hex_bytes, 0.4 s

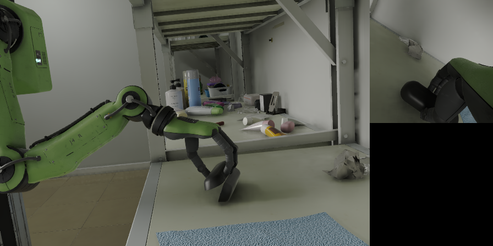R 50 212 671, 32 94 -10, 91 -33 -23, 33, tips 15 22 124, 20 70 125, 3 70 125, -13 68 122. Camera 261, -2 16 99, 100 10 0

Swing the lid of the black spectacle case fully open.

82A8CC7EBAD67C7936CE6800800800800800800800800800800800800
